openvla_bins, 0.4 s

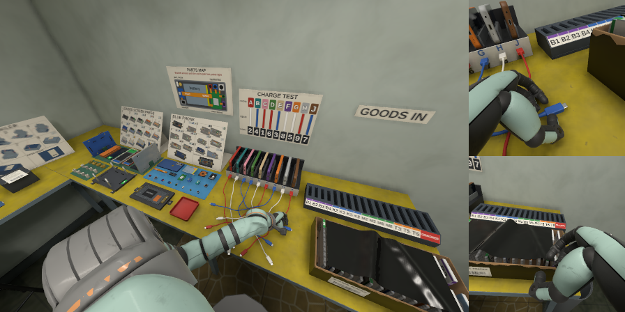R 471 353 246, -37 41 83, 71 -45 54, 14, tips 14 21 91, 14 58 92, 6 37 62. L 223 308 666, 56 77 31, -39 57 -72, 10, tips 14 -23 90, 15 -55 91, 5 -36 63. Base. Head 43 35. Camera 1462, -4 -79 -61

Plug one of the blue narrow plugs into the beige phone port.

128 128 128 128 128 128 43 128 128 128 128 128 128 128 128 128 129 132 130 128 128 128 27 128 126 129 129 130 129 128 128 128 128 128 128 128 128
